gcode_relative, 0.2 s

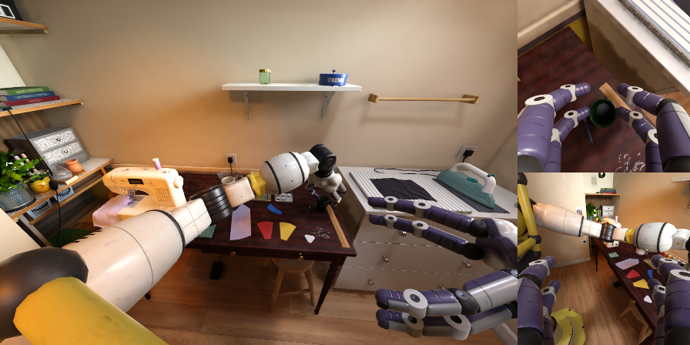R 462 -114 1126, 5 95 -32, 100 -4 4, 202, tips 29 -117 235, 29 116 235, -29 116 235, -29 -116 235. L 1004 -9 841, 47 -17 -87, -35 -94 0, 57, tips 29 41 235, 29 -42 234, -29 -43 235, -29 42 235. Camera 153 35 1446, 79 34 -52, 39 -92 0

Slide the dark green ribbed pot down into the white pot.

T2 G91 G1 X0.0 Y0.0 Z0.0 A0.0 B0.0 C0.0 S38.5
T2 M100 (thumb) 0.0 -7.5 -3.0
T2 M100 (index) 0.0 14.1 -3.7
T2 M100 (middle) 0.0 12.4 -3.8
T2 M100 (ring) 0.0 -13.6 -3.6
